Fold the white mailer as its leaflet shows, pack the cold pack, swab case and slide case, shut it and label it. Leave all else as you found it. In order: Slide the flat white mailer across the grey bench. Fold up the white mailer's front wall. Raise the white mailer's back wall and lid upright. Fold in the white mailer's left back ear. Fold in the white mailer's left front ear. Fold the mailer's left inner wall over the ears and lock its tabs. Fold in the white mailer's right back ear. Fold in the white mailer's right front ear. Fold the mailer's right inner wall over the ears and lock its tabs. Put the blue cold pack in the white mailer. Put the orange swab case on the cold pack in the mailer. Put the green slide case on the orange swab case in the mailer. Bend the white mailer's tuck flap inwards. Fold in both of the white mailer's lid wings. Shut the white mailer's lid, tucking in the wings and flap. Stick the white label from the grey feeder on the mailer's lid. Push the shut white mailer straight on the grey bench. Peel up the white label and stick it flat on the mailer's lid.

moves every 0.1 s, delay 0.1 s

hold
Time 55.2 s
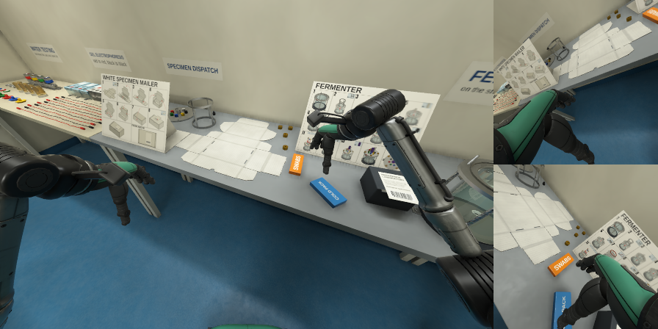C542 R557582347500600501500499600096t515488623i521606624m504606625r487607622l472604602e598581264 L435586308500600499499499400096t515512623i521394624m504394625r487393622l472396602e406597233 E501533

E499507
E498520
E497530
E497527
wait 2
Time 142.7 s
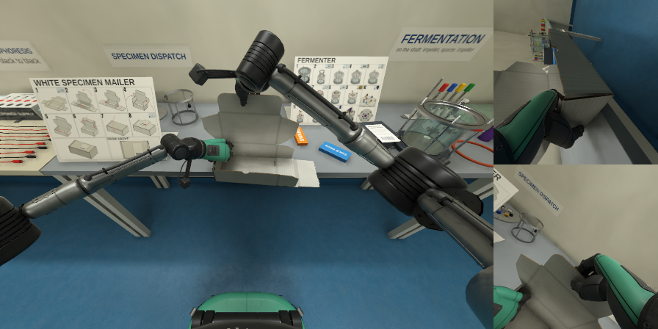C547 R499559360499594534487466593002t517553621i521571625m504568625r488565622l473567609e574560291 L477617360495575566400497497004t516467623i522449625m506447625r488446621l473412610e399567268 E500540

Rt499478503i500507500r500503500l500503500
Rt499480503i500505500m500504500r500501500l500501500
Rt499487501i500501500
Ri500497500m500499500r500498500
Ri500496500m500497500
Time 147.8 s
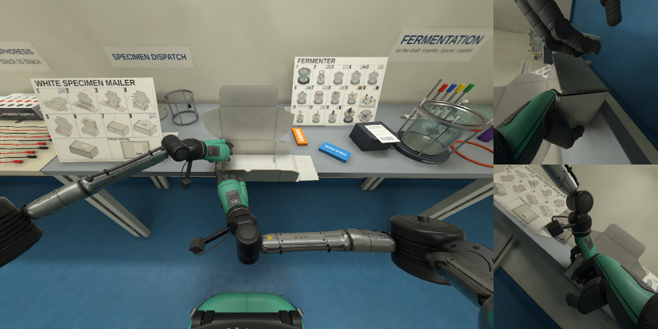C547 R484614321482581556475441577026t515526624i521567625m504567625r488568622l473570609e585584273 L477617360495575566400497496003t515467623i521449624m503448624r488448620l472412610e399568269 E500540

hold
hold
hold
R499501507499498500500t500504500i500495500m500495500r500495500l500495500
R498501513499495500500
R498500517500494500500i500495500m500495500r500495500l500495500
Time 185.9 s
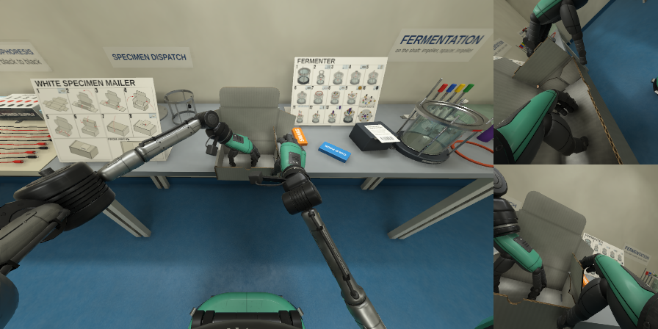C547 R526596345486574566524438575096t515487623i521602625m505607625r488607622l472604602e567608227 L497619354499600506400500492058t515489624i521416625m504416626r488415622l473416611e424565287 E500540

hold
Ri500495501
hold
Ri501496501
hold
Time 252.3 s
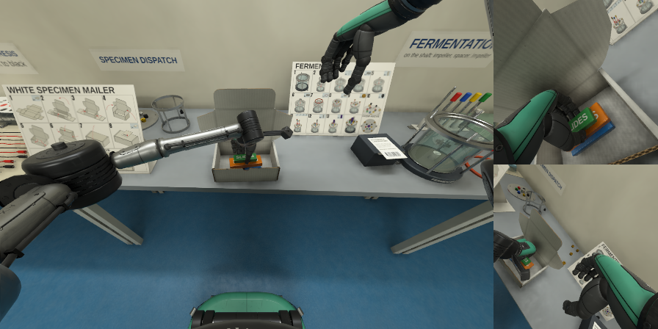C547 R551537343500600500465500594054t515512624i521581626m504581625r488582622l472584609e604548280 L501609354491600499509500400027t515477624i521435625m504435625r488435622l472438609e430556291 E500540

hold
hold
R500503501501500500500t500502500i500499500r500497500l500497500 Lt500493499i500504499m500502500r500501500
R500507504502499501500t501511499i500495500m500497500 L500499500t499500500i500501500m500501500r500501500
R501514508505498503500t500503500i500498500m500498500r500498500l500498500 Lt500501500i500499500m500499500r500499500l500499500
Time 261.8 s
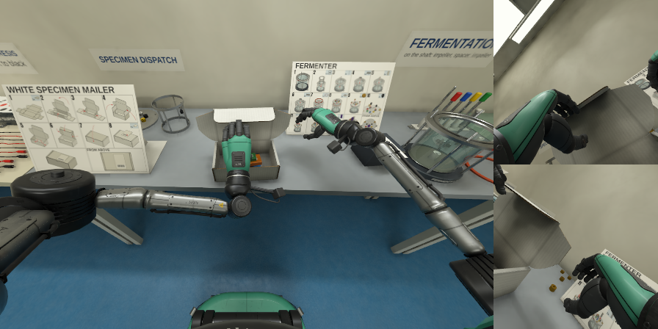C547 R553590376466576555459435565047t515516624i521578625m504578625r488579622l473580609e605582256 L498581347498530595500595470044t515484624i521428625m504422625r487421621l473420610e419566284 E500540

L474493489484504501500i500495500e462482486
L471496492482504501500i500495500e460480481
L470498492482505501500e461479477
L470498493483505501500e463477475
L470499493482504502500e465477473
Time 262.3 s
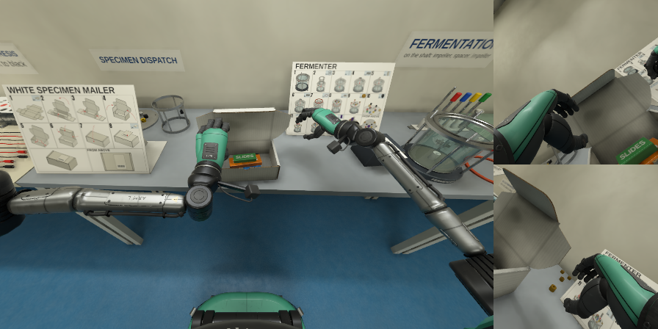C547 R553590376466576555459435565047t515516624i521578625m504578625r488579622l473580609e605582256 L484580340505558582495582442047t515484624i521422625m504422625r487421621l473420610e400556275 E500540

L467499495482505502500e466476466
L463502498484506501500e467476460
L457506505490507501500e469479454
L452510513495509500500
L451512520499510500500
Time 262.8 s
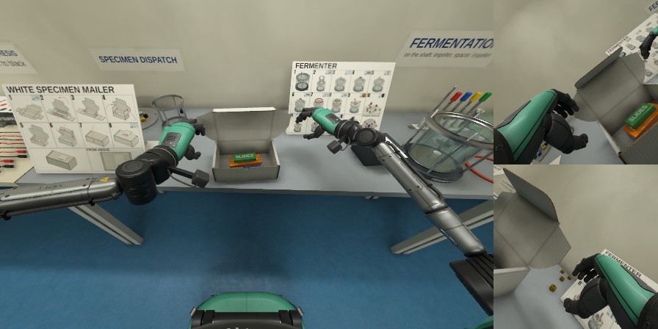C547 R553590376466576555459435565047t515516624i521578625m504578625r488579622l473580609e605582256 L464582339511577563486564424047t515484624i521422625m504422625r487421621l473420610e382544255 E500540

L455514525501510500500
L467514535501510499500
L479512544501510499500
L490509547501509500500
L497507545500507500500
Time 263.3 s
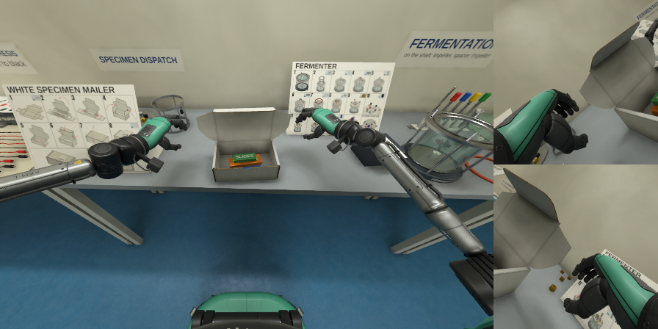C547 R553590376466576555459436565047t515516624i521578625m504578625r488579622l473580609e605582256 L445590357523577560473564428047t515484624i521422625m504422625r487421621l473420610e378543246 E500540

L500504536500506500500
L501503525501504500500
L501501512
L501500503
L501499500500500500500
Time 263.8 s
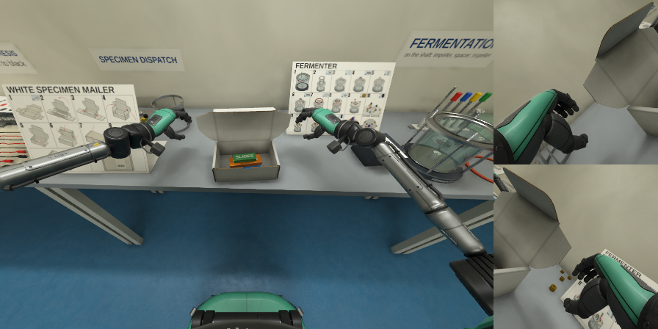C548 R553590376466576555459436565047t515516624i521578625m504578625r488579622l473580609e605582256 L445592371528577558467564431047t515484624i521422625m504422625r487421621l473420610e383548256 E500540

hold
hold
hold
hold
Le500506498
hold
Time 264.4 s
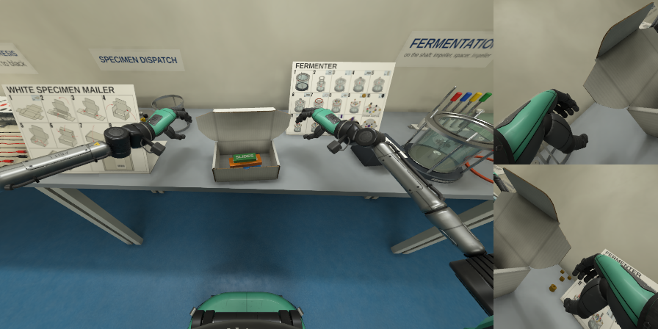C547 R553590376466576555459436565047t515516624i521578625m504578625r488579622l473580609e605582256 L445592371528577558467564431047t515484624i521422625m504422625r487421621l473420610e383548257 E500540

Le501510497
hold
Le501510497
hold
Le501510497
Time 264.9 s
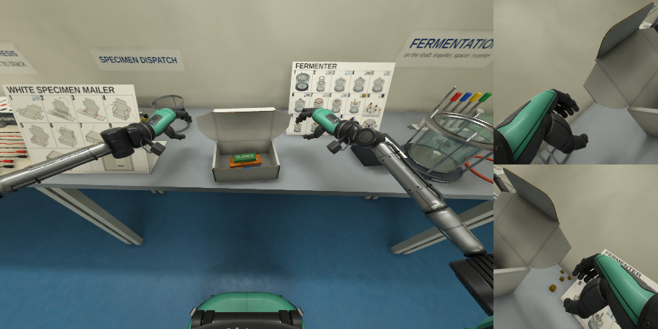C547 R553590376466576555459435565047t515516624i521578625m504578625r488579622l473580609e605582256 L445592371528577558467564431047t515484624i521422625m504422625r487421621l473420610e384553255 E500540

L499499500e502511496
Le502511497
Le502510497
Le503512497
Le503512497
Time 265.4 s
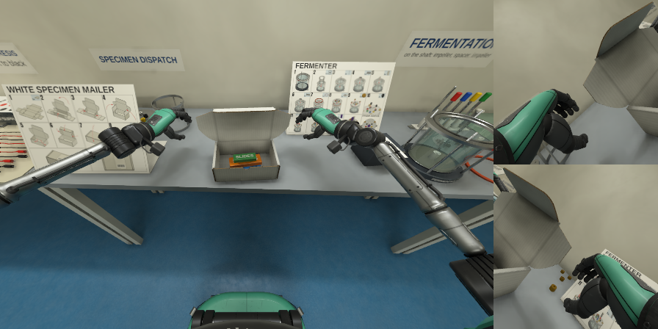C547 R553590376466576555459436565047t515516624i521578625m504578625r488579622l473580609e605582256 L445592371528577558467564431047t515484624i521422625m504422625r487421621l473420610e384558254 E500540

hold
hold
hold
hold
R493500503500497500500 L506501500500502500500
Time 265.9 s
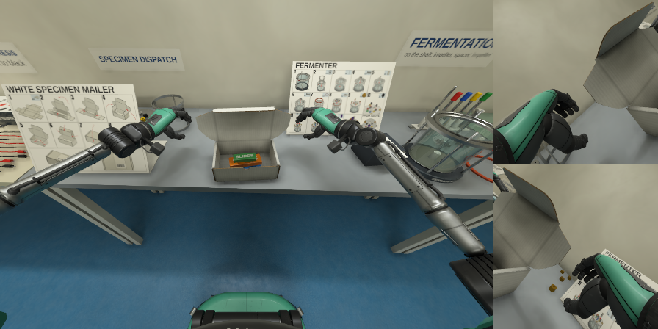C548 R553590376466576555459435565047t515516624i521578625m504578625r488579622l473580609e605582256 L445592371528576558467564431047t515484624i521422625m504422625r487421621l473420610e385561253 E500540

R487500506500495500500 L512501500500505500500
R485500508500494500500 L515501501500506500500
R484500508500494500500 L515502500500506500500
R484499507500494500500 L513502495500505500500
R485499505500494500500 L510500490500503500500
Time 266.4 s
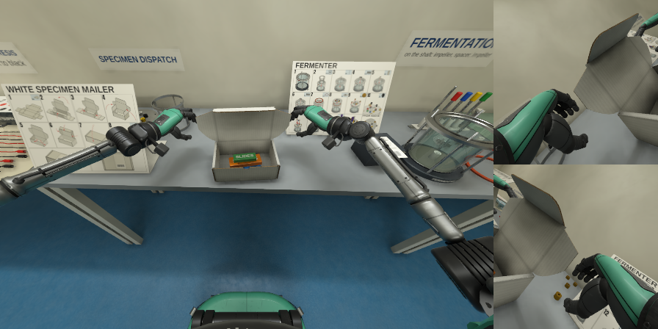C548 R546590379461577551453436561047t515516624i521578625m504578625r488579622l473580609e601582261 L452593371533576555461564434047t515484624i521422625m504422625r487421621l473420610e386556257 E500540

R488499496 L508501486
R493500487 L506501485500498500500
R496500482500502500500 L506500484500497500500e503529481
R497500482500503500500 L507500484500496500500e505527482
R494501482500504500500 L509501485500496500500e506525485
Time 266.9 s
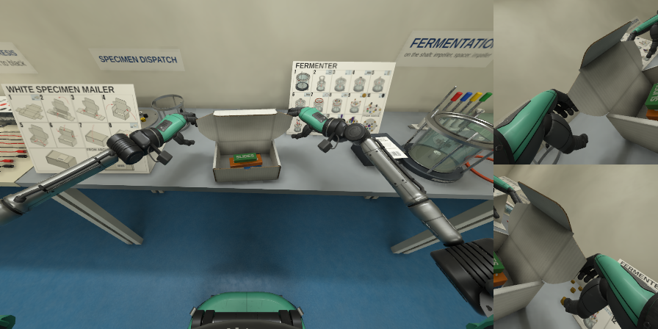C548 R541590375460577550452436559047t515516624i521578625m504578625r488579622l473580609e601583260 L456593364532576556462564434047t515484624i521422625m504422625r487421621l473420610e386564251 E500540

R492501483500505500500 L509501486500495500500
R490501483500505500500 L511501487500495500500
R489499484500505500500 L512500488500495501500i501500501
R487500485500505500500 L514500489500495501500
R487501488500505500500 L515500490500496500500
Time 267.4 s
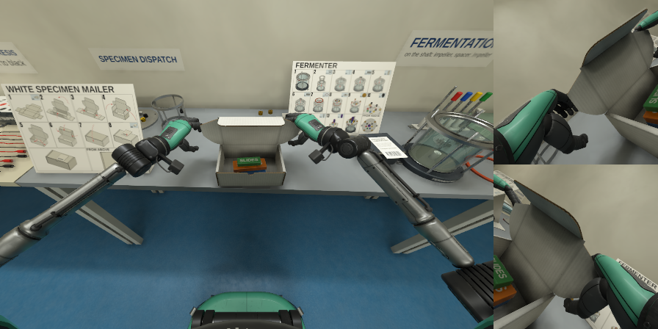C548 R536590366465577554458436564048t515515624i521578625m504578625r488579622l473580609e603586252 L461593357527577558468564430047t515484624i521422626m504422625r487421621l473420610e390577244 E500540

R486502490500504500500 L515501492500497500500
R488503493500503499500 L513501495500497501500
R493502496 L507501498
hold
R498501500 Li500501499
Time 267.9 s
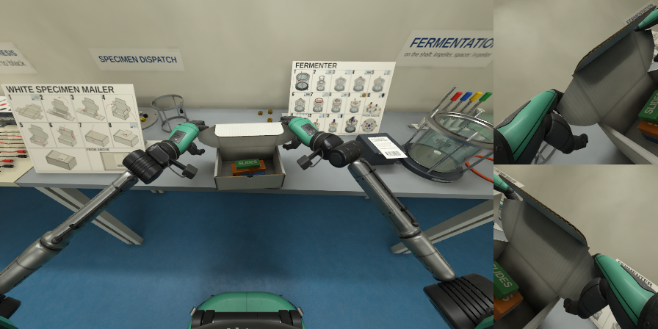C548 R532590362467576556462435566048t515515624i521578625m504578625r488579622l473580609e596593248 L466593354524577560472564429047t515484624i522422626m504422625r487421621l473420610e396585242 E500540

hold
R499501500500500500500 L500500500500500500500
R500500500498500501500 L500499500499500498500i499500500
R501499501496501503500 L499497500497499495500i499499500
R503496502494502506500 L498495501494498492500
R504494501491503509500 L499493501492498489500
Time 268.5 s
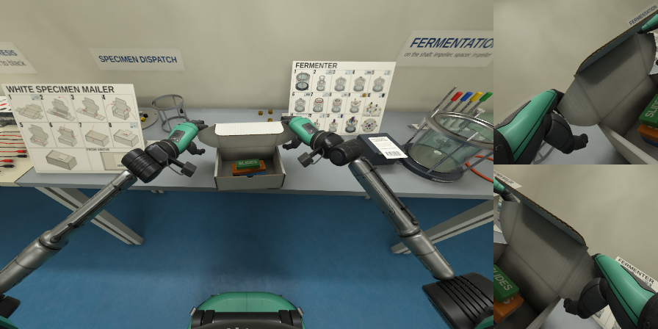C548 R532590362465578552465437569048t515515624i521578625m504578625r488579622l473580609e596593249 L466593354527577557476563426047t515484624i521422625m504422625r487421621l473420610e396584242 E500540

R506493501489503511500i500499500 L499492502491498488500
R506492502488503513500 L498491502490498486500
R506491502488503513500 L497492501489498486500
R506492501488503513500i500501500 L498491501489497486500
R506492501487504513500i500501500 L498492502489497485500
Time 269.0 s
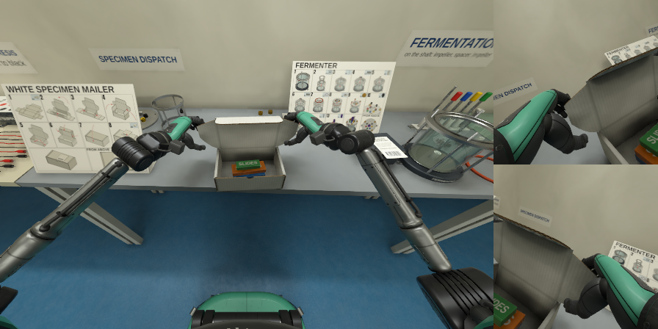C548 R534586362451578539480447582047t515515624i521577625m504578625r488579622l473580609e595592251 L466589354542578546492553416047t515484624i521422625m504422625r487421621l473420610e395582245 E500540

R506492501487504513500 L498493502489498485500
R506492502488503513500 L497492501489498486500
R506493501488503512500 L498491501489497486500
R506493501487503512500 L498493501489497486500
R506493501487503513500 L498493501489497486500
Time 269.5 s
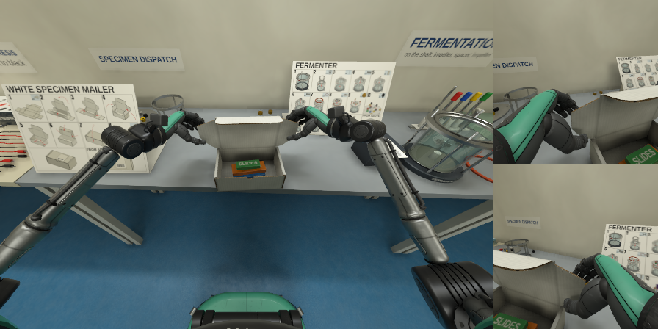C548 R537582362434571523498467595047t515515624i521578625m504578625r488579622l473580609e593592254 L465584355563571532511532406047t515484624i521422625m504422625r487421621l473420610e395581247 E500540

R505494501488503512500 L498493501490498487500
R505495501490503510500 L499494501492498488500
R504495501493502508500 L499496501494498491500
R503497500495502505500 L499497500495499494500
R501498500497501502500
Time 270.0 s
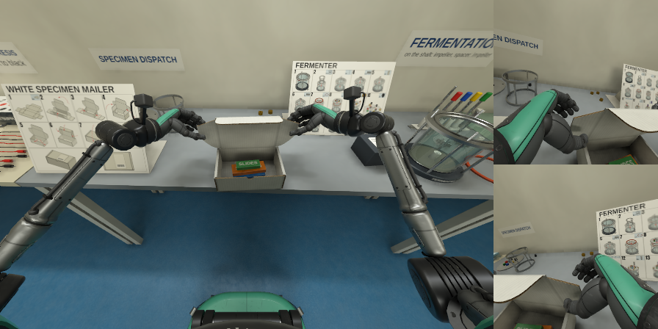C548 R539579362422560514507486599047t515515624i521578625m504578625r488579622l473580609e592591257 L465581355576561524520514403047t515484624i521422625m504422625r487421621l473420610e396582248 E500540

hold
hold
hold
R498500498501499500500t500503500i500497500m500498500r500497500l500497500 L502500500501501500500t500497500i500502500m500503500r500502500l500501500
R497499496502499500500t500505500i500495500m500495500r500495500l500495500 L504500500502502500500t500495500i500505500m500505500r500505500l500503500
Ri500495500r500495500l500495500 Lm500505500
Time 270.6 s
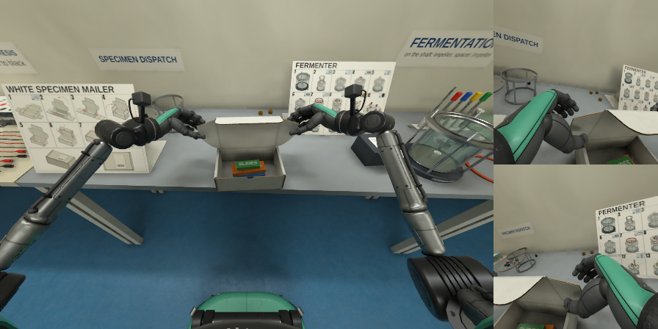C548 R538578362421560513507487599045t515517624i521576625m504577625r488577622l473579609e592591257 L466581355577560523519513403045t515483624i521423625m504424625r487422621l473421610e396582248 E500540

Rt500504500i500495500m500495500r500494500l500495500 L501500499500501500500t500496500i500504500m500505500r500505500l500503500
Rt500503500i500495500m500495500r500494500l500495500 Lt500496500i500504500m500505500r500504500l500503500
Rt500503500i500495500m500495500r500494500l500495500 Lt500496500i500504500m500505500r500504500l500503500
Rt500504500i500495500m500495500r500494500l500495500 Lt499496500i500504500m500505500r500504500l500503500
Rt500504500i500495500m500495500r500494500l500495500 Lt499496500i500504500m500505500r500504500l500503500
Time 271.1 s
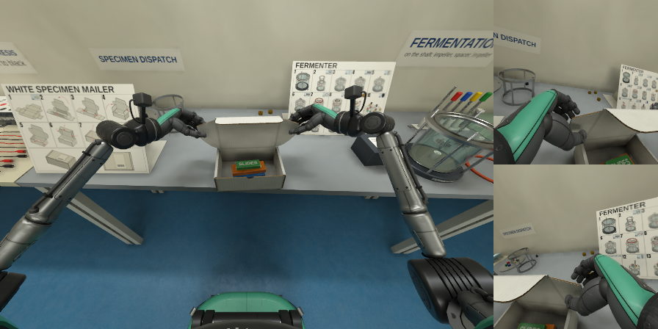C548 R538578361421560514507487599032t515522624i521569625m504569625r488569622l473571609e592592256 L466581355577560522518513403032t516477624i521430625m504431625r488429621l473425610e396582248 E500540

Rt500504500i500495500m500495500r500494500l500495500 Lt500496500i501504500m500505500r500504500l500503500
Rt500504500i500495500m500495500r500494500l500495500 Lt500496500i501504500m500505500r500504500l500504500
Rt500504500i500495500m500495500r500494500l500495500 Lt500495500i500504500m500505500r500504500l500505500
Rt500504500i500495500m500495500r500494500l500495500 Lt500495500i500504500m500505500r500504500l500505500
Rt500504500i500495500m500495500r500494500l500495500 Lt500496500i500504500m500505500r500504500l500506500
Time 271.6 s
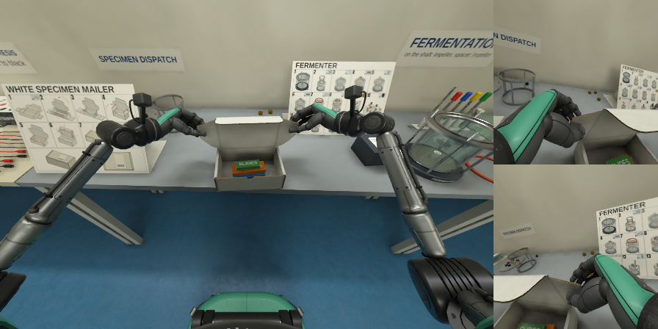C548 R538578361421560514507487599017t515528624i521560625m504560625r488558622l473562609e592592256 L466581355577560522518513403017t515470624i521437625m504440625r488436621l473432610e396582248 E500540

Rt500505500i500495500m500495500r500494499l500495500 Lt500496500i500504500m500505500r500504500l500506500
Rt499505500i500495500m500495500l500495500 Lt500495500i500504500m500505500r500504500l500506500
Rt499505500i500494500m500495500l500495500 Lt500495500i500504500m500505500r500504500l500506499
Rt500505500m500496500r500499500l500496500 Lt500495500i500505500m500500499r500504500l500506499
Rt501505498i500497498m500499499r500498500l500495500 Lt500495500i500505500r500504500l500506500
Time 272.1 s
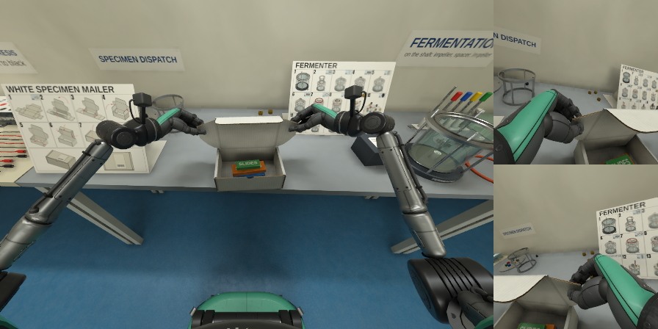C548 R538578361421560514507487599004t515534625i521553626m504553625r488552621l472555609e592592256 L466581355577560522518513403004t515464625i521442625m504446626r488442621l473441609e396582248 E500540

R500500500500501500500t501514495i499494497m500498498r500498499 L500500500500499500500t500498500i500505500r500504500
R500500500500502501500t502522491i499490495m500496497r501496498 L500500500500498500500t500496498i500502499m500502499r500506500l500504500
R500500499500504501500t502523490i499489495m500495497 L500501499500496499500t501486495i499506497m500504499l500503500
R500500499500507501500t502523491i499488495m501494498l500499500 L500501499500493499500t502477490i499511495m501506498r501503499
R500500500500510501500 L500500499500490499500t502475489i499512495m501506498r501504498
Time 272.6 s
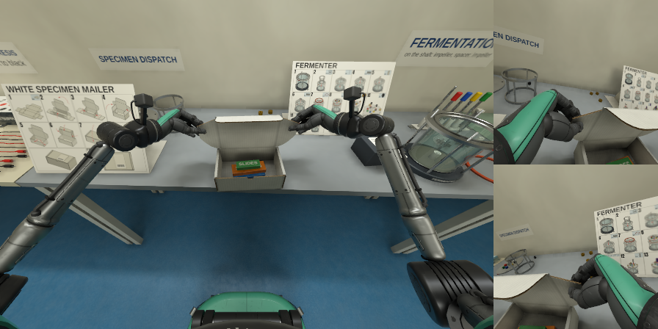C548 R538578361421559516510487599000t515538623i521551625m504551624r488552621l472550609e592592256 L466581355577559525521513403000t516461624i521446625m504446625r487448622l473448609e397583248 E500540

R499500500500511501500t502522491l500499500 L501501500500488498500i499513494m501507497l500501500
R498501500500513502500m500494497 L501501500500487498500m500507497
R498501500500514502500 L501502500500487498500
R497502500500514502500 L502503501500486498500i498512495
R496502501499514502500 L503503501499486498500
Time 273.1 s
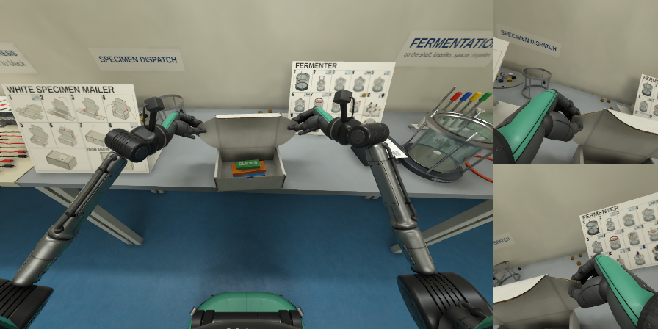C547 R538578362425557533532487594000t515538624i521551625m505551625r488552622l472549609e588597251 L466581356571557541541514410000t516459624i522447625m504447625r487447622l473449609e404590245 E500540

R495503501499514502500 L504504501499486497500
R493504500499514502500 L505505501499486497500
R492504500499514502500 L506506500499486498500e526513499
R490504500499513502500 L507507500499486498500
R488505499499513502500e480506496 L509507500499486497500t502478490i500513494r501506497
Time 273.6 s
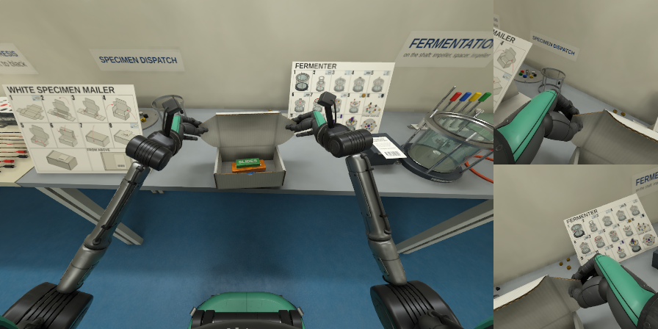C547 R537578363435554554558489581000t515539623i521551625m504552625r488552622l472549609e576602249 L467581357559554561566512426000t516459624i520446625m504446625r487446622l473449609e416599245 E500540

R487505498499513502500e488503498 L511507500499486497500
R488504499499512502500t502520492i499485493m500493496e492501500 L512507500499488498500
R488503499500510501500e495500502 L512506500499490498500
R487503498500508501500e496500503 L512506499498492499500t501479491m501507496r500503499
R487502497500506501500t498520491i494486494m501495498e495501503 L512506499498494499500
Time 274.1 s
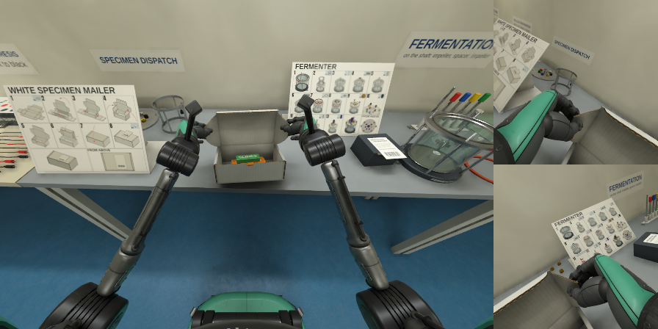C547 R533579362446552566574491567000t518539624i526552626m504550624r488549620l472549609e570604248 L471581356546551572580510441000t516458623i520445625m504447625r488449621l473449609e431604245 E500540

R489501498500504501500e498500503 L510506500499496499500e509501503
R491501499m500498499e501498503 L508506501499497499500e501499504
R494501500499500500500i495483492m500497498e502498502
Lt499479490i499516493
Rt497520491i495484493
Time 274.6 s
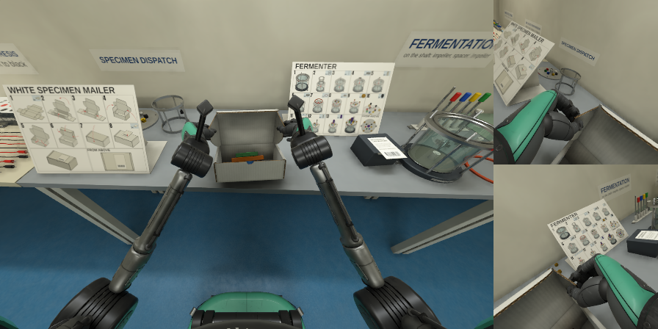C547 R531580361452552571580492560000t519539624i524553626m504549624r488548620l472549609e569604249 L474581355540551576586508449000t517458624i520445625m505447624r488450620l473449609e434604246 E500540

hold
Ri497482492
L503505501
R497502498501499500500 L503505499500501500500
R497501495 L503504496t498480491
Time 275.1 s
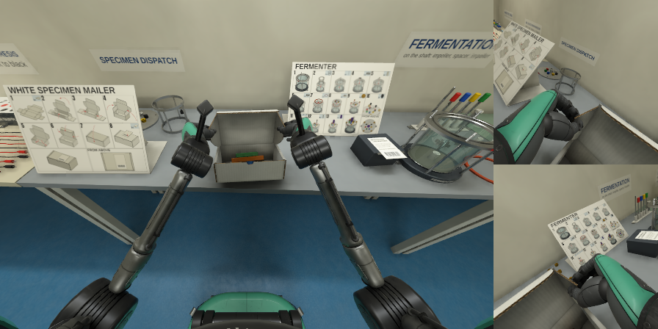C547 R531579361452552571579492560000t517539623i520553626m505550624r488548620l472549609e569604249 L474581355540551576585508449000t517458623i519445625m505447624r488450620l473449609e434604246 E500540

R497501492501498500500 L503504494501501500500
R497501492502498500500t498519492 L503503493501501501500
R497501492502499500500 L503503493501501501500
R496501493502499500500 L503504494501501500500
R496501494 L503503495501501500500
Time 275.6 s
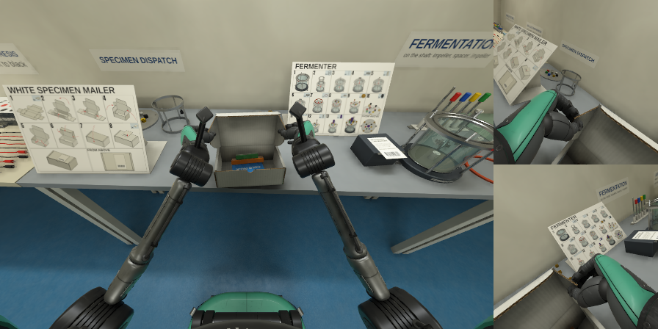C547 R531579356452549573580490560000t517539623i520553626m505550624r488548620l472549609e570605244 L474581351540549578585511449000t516458624i519445625m505447624r487450620l473449609e434605243 E500540

R497501494501498500500 L503503495501501500500
R497502494501499500500t497519492 L503503496501501500500
R497501496501499500500 L503502497501501500500
R496498499 L502499499
R496496502 L502497502
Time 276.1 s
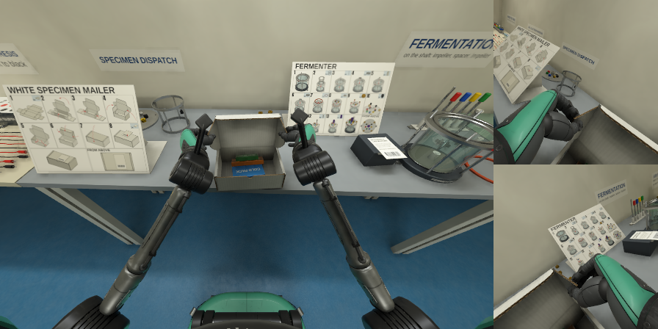C547 R531579354451547574580489560000t516539624i520553626m505550624r488548620l472549609e571606241 L474581348540546579586512450000t516458624i519445625m505447624r487450620l473449609e433606239 E500540

R496495507 L503496507
R497497511501499500500 L503496511t498480491
R496498513 L503497513501501500500e500497512
R496500514501500500500e499497512 L503499515
R495500514t496519492e502496514 L503500515501500500500
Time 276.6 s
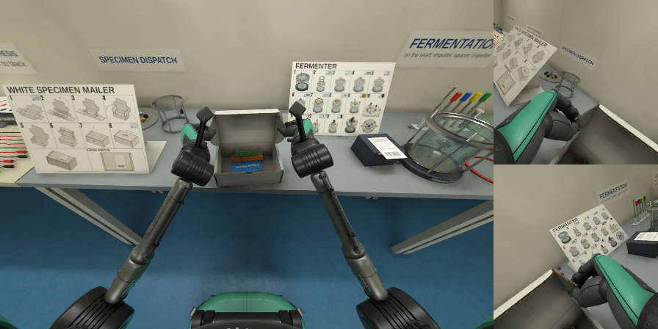C547 R530577358451546574580488559000t516539624i520553626m505550624r488548620l472549609e569605244 L474579352540546579586512450000t515458624i519445625m505447624r488450620l473449609e434605243 E500540

R496500513501500500500e504495513 L503500514
R496502510501501500500e503496510 L505502510501500500500e501497509
R495504505500501500500e502497507 L505503506501499500500e499497507
R495504502500501500500e500499503 L505504503500499500500e497497506
R495503501 L505503502500500500500e496497506
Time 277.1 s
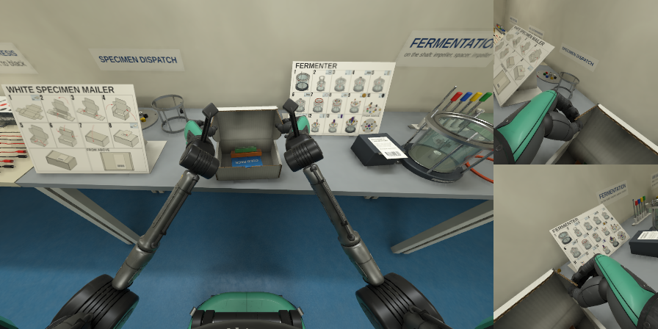C548 R529578363454545576581488557000t516539624i520553626m505550624r488548620l472549609e570603249 L474580358537545581587513453000t515459624i519445625m505447624r488451620l473449609e435603247 E500540

R496502500500500500500 Le497498503
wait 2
Lt497480491i501517493
Rt496514494i500486494m500498499 Lt497485494i501514495m500505498
R496501500t499505498i500495498m500499499 L504501500t499495498i501504498m500502499
R495501500t500499500i499500500m500501500r500501500l500501500 L505502500t500501500i500499500m500499500r500499500l500499500
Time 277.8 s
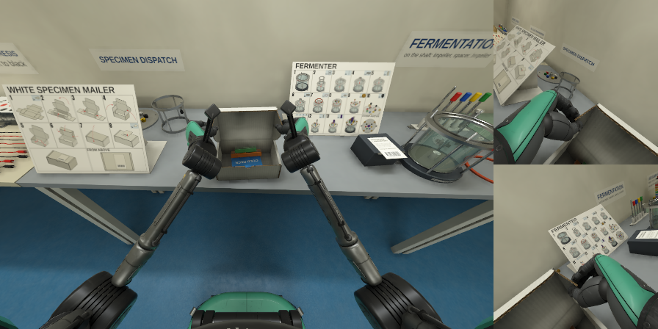C547 R529579364455545577583488555000t516539624i521553626m505550624r488548620l472549609e570603250 L475581358536545582588513454000t515459624i519445625m505447624r488451620l473449609e434603249 E500540

R493500499t499499500i499501500m500501500r500502500l500502500 L506502499t500501500i499499500m500498500r500498500l500498500
R493501498t499498500i500501500m500502500r500503500l500503500 L506501498t499501500i499499500m500498500r500497500l500497500
R492501497499498499500t499498500i500501499m500502500r500503500l500503500 L507501498499501500500t499502500i500499500m500497500r500497500l500497500
R492501497498497498500t500495500i500506499m500507500r500508501l499507500 L508501498498502501500t500506500i500496499m500494500r500492501l500494500
R492500497498495498500t499489500i500514499m500513501r500511501l499517500 L508500497497504502500t500512500i501490499m500489500r500488501l500484500
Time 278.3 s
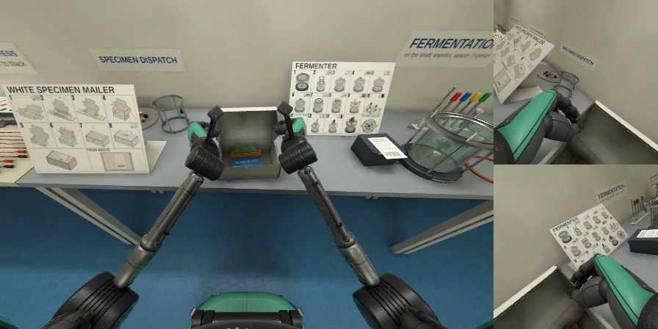C547 R527579363455545577582488556004t516536624i520557627m504552624r488551620l473551609e569603249 L477581358537545581588513453003t516461624i518441626m505445624r488448620l473447609e435603248 E500540

R492500497497494498500t499485500i501517497m500517501r500515501l500517500 L508500497497505502500t500516500i502484498m500484501r500483501l500480500
R492499497496494498500t499482500i501520497m500519501r500517501l500517500 L508500498496506502500t500518500i502480498m500484501r500482501l499484500
R492499497496494498500t500482500i501521496m500522500r499519501l500519500 L508499498496506502500t500519500i503477497m500482500r500481501l499482500
R493499497496493497500t500483500i501521497m500520499r499521500l500517500 L507499498496506502500t500517500i503478498m499483500r500486501l500483499
R494499498496493497500t500490500i500515498m500518498l501510500 L506499498496506502500i501491500m499486499r500488500
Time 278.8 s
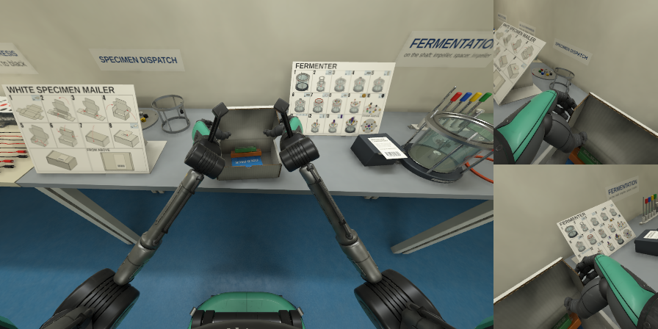C547 R523579361450551570577488563046t515518624i521582623m504575625r488571622l472574610e570602251 L481582356541551576583512446045t515481624i520418624m505424625r488426622l472425610e434602250 E500540

R496499498496494498500t500496500i500508500m500511499 L504499499496505502500i499504502m500491500r500493499
R498499498497495498500i500501502l500503499 L502499499496505502500i499509503
R500500498498495498500i500496503m500498501l500503499 L501499498497504502500i500510502m500501500e492497504
R501500499498495498500i501492503m500493501 L499500498498504502500i500510502m500504500
R505499500498494496500i501490503m500492501 L496500498498507503500i500509501m500505500
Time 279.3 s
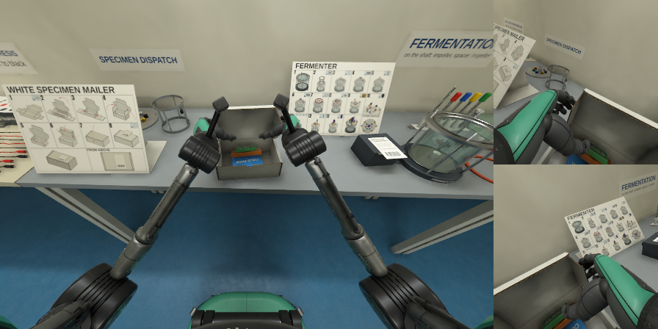C547 R521579359445558560568489573079t515505624i521602622m504597624r487589621l473589609e573601253 L483581355546558567577511437073t515495624i521406625m504407625r488411621l473410609e432601252 E500540

R508499500497491494500i501489502 L492499499497510505500i500509501
R512498501496488493500i500490502e526487507 L488499499496512507500
R514498501496485492500i500491501e530484508 L485499499495514508500i500506500
R516497501496485491500i500493501 L484498499495515509500i500504500
R516497501496485491500i500494500 L484497499495516509500i500502500
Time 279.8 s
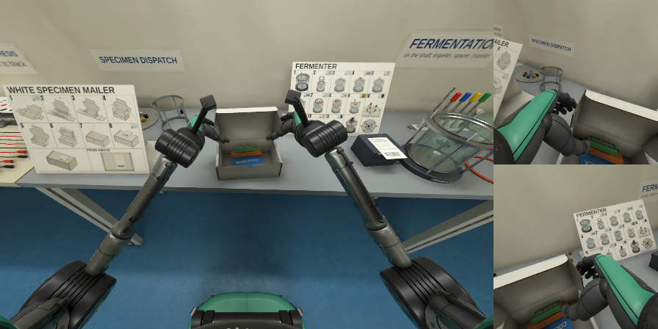C547 R525579359443566548555487583070t515505624i521591625m504589625r487589621l473591609e584596256 L479582354551566556565514425067t515495624i521414626m504412625r488411621l473410609e422597253 E500540

R516497502498484491500 L484497499497516508500i500500499
R515497502500484492500i501498500 L485498500499516508500i500499500
R515498502501484492500i501500500 L485498501500516508500i500497500
R516497503501484492500i500503500 L485497502500516508500i500496500
R516498505501484492500 L485497503501516508500
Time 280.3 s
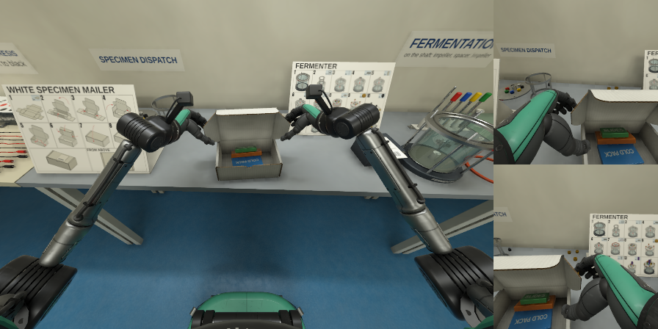C547 R533579359444577529526483595067t515505624i521585626m504589625r487589621l473591609e597587259 L471582353552577536537517409066t515495624i521415625m504412625r488411621l473410609e407589253 E500540

R515497505501484493500i499503500 L485497503501516508500
R514497505501484493500 L485496504501516508500
R514497506502484493500 L486496504501516508500
R512498508503483494500 L488497506502516507500
R509498511504483495500 L490498509503517505500
